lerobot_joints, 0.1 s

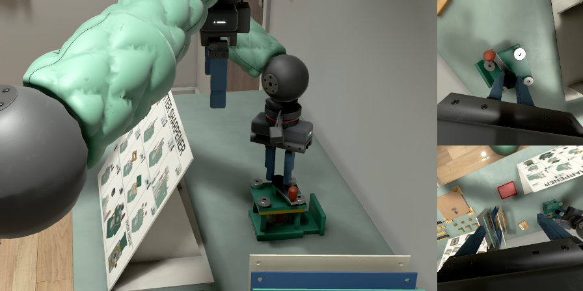R joints 101 37 -84 107 -79 99 -109, 722 -85 443, 0 0 -100, 0 100 0, 110. L joints 96 35 -116 87 96 -68 110, 875 197 123, 0 0 -100, -87 49 0, 25. Torso joints 739. Camera 646 -1041 845, 8 88 -46, 100 -8 2
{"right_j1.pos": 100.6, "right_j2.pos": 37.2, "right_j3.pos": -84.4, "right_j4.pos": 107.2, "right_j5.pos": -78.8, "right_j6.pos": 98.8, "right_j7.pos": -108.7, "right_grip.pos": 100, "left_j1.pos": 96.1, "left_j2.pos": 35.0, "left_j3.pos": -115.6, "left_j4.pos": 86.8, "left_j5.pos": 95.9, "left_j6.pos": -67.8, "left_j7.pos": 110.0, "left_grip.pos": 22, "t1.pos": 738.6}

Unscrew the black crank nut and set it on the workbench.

{"right_j1.pos": 100.5, "right_j2.pos": 37.2, "right_j3.pos": -84.5, "right_j4.pos": 107.3, "right_j5.pos": -78.9, "right_j6.pos": 98.7, "right_j7.pos": -108.7, "right_grip.pos": 100, "left_j1.pos": 96.5, "left_j2.pos": 34.7, "left_j3.pos": -116.8, "left_j4.pos": 86.7, "left_j5.pos": 96.5, "left_j6.pos": -67.1, "left_j7.pos": 138.5, "left_grip.pos": 12, "t1.pos": 740.0}
